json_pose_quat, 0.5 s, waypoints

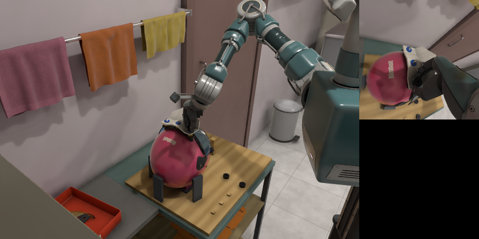R 437 -265 1083, 2 1 -100, 43 -90 0, 21, tips 15 28 124, 24 63 125, 6 64 125, -10 43 56, -22 42 51. Base. Camera 330 646 1639, 14 -86 -50, -99 -16 0
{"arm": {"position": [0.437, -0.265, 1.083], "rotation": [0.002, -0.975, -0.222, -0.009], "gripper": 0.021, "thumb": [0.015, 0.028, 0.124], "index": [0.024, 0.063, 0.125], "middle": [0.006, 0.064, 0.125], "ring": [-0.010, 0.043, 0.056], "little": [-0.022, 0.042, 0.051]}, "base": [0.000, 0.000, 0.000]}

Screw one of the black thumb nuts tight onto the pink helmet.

{"arm": {"position": [0.435, -0.267, 1.083], "rotation": [0.003, -0.986, -0.166, -0.003], "gripper": 0.006, "thumb": [0.017, 0.034, 0.123], "index": [0.023, 0.059, 0.125], "middle": [0.006, 0.063, 0.125], "ring": [-0.010, 0.043, 0.057], "little": [-0.021, 0.041, 0.052]}}
